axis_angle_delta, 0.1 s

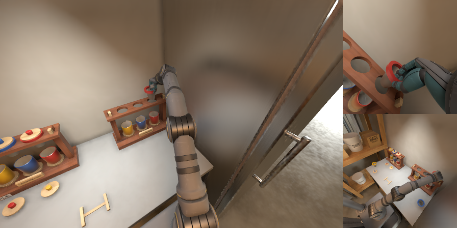R 676 -186 321, 24 1 -97, 97 2 24, 7, tips 13 29 104, 20 47 105, 6 49 104. Base. Camera 13 112 710, 66 -42 -62, -54 -84 0

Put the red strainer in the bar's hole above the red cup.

position: 0.4 -0.2 -0.7; rotation: -0.11 -0.19 -0.98 1.1; gripper: 0.0; thumb: 0.2 1.4 -0.5; index: -0.2 -0.8 -0.3; middle: -0.1 -0.6 -0.3
base: 0.0 0.0 0.0
